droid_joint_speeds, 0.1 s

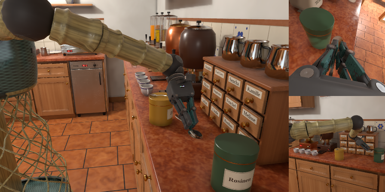R joints 100 52 59 85 54 92 122, 840 -599 174, 9 -77 -63, -99 -11 -1, 7. Torso joints 787. Camera 610 -1202 495, 13 93 -35, 99 -14 -1

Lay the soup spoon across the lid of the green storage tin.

[0.16, 0.07, 0.00, -0.21, -0.04, -0.27, -0.49, 1.00, -0.001]
